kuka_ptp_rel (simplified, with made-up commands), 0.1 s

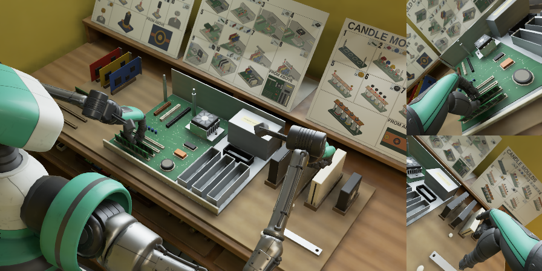R joints -24 81 59 102 84 -79 3, 459 -510 182, 1 -1 -100, 100 0 1, 72, tips 15 -12 123, 16 106 124, 6 44 75, -10 40 66, -21 39 60. L joints 96 32 -89 119 49 -83 79, 475 -8 54, 3 1 -100, -98 18 -3, 2, tips 15 -38 125, 23 -55 126, 6 -55 126, -10 -43 56, -22 -42 51. Torso joints 213. Base. Camera -352 -671 1026, 65 35 -68, 47 -88 0

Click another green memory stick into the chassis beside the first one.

R: GRIP(72.2)
L: PTP_REL {A1 0.39, A2 0.11, A3 0.52, A4 0.04, A5 0.69, A6 -0.32, A7 -0.36}
L: GRIP(4.6)
